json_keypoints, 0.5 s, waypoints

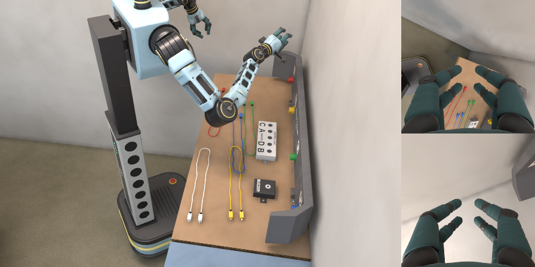R 618 -141 354, 92 39 3, -12 37 -92, 21, tips 19 -19 131, 19 19 131, -19 19 131, -19 -19 131. L 422 257 249, 41 1 -91, 90 -17 40, 22, tips 19 19 131, 19 -19 131, -19 -19 131, -19 19 131. Base. Camera -302 -1285 1062, 31 68 -66, 91 -42 -2
{"right": {"points": [507.8, -187.5, 350.1, 621.0, -148.9, 373.0, 615.9, -133.7, 335.0], "thumb": [18.6, -18.7, 131.1], "index": [18.6, 18.7, 131.2], "middle": [-18.6, 18.6, 131.2], "ring": [-18.6, -18.6, 131.2]}, "left": {"points": [372.3, 256.0, 358.3, 440.3, 253.4, 257.3, 402.7, 260.4, 240.4], "thumb": [18.6, 19.4, 130.9], "index": [18.6, -18.6, 131.3], "middle": [-18.6, -18.6, 131.3], "ring": [-18.6, 18.6, 131.3]}, "base": [0.0, 0.0, 0.000]}

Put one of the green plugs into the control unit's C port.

{"right": {"points": [470.5, -151.9, 250.2, 556.7, -140.3, 164.9, 525.6, -119.2, 146.6], "thumb": [18.6, -18.9, 131.0], "index": [18.6, 18.9, 131.2], "middle": [-18.6, 18.9, 131.2], "ring": [-18.6, -18.9, 131.2]}, "left": {"points": [372.4, 256.1, 358.3, 440.5, 253.6, 257.3, 402.6, 260.7, 240.3], "thumb": [18.6, 19.3, 130.3], "index": [18.6, -18.9, 131.3], "middle": [-18.6, -18.9, 131.3], "ring": [-18.6, 18.9, 131.3]}, "base": [-0.1, 0.0, 0.000]}
